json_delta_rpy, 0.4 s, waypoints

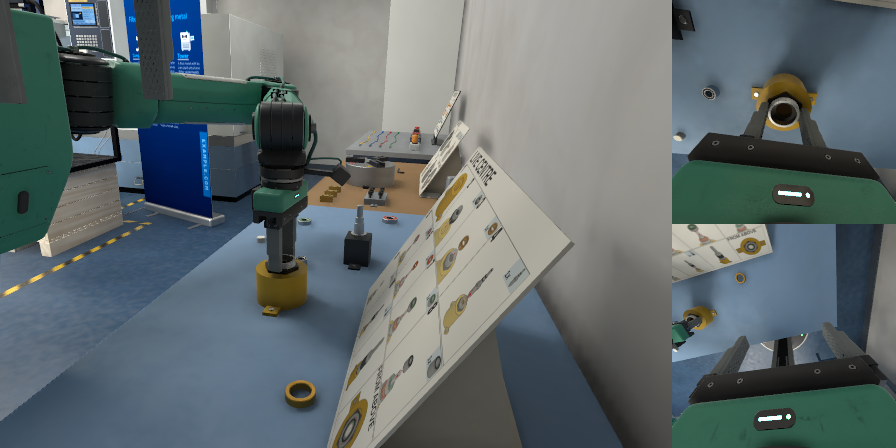R 447 -100 341, 0 -1 -100, 0 -100 1, 110. L 428 260 74, -1 1 -100, -1 -100 -1, 45. Base. Camera 665 -330 345, -23 92 -32, 97 26 4

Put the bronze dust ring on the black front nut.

{"right": {"position": {"x": -0.3, "y": -0.9, "z": -0.5}}, "left": {"position": {"x": 0.7, "y": -0.5, "z": 6.2}, "rotation": {"roll": 0.3, "pitch": 0.0, "yaw": 0.0}, "grip": 0.56}}
